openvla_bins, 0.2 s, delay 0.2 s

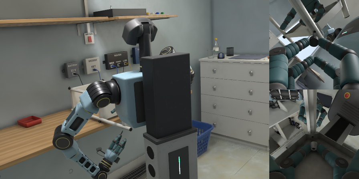R -54 172 1439, -11 86 -50, 61 45 65, 112, tips 19 -92 115, 19 92 115, -19 11 132, -19 -13 133. L -69 271 1383, 53 -80 28, -10 -39 -92, 12, tips 19 13 131, 19 -15 131, -19 -6 127, -19 6 127. Base. Camera 1346, -8 -97 -23

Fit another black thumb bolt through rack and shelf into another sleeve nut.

128 130 127 127 128 130 255 128 128 128 128 128 128 128 128 128 128 128 128 129 127 129 128 128 128 1 128 128 128 128 128 128 128 128 128 128 128 128 128 128 128
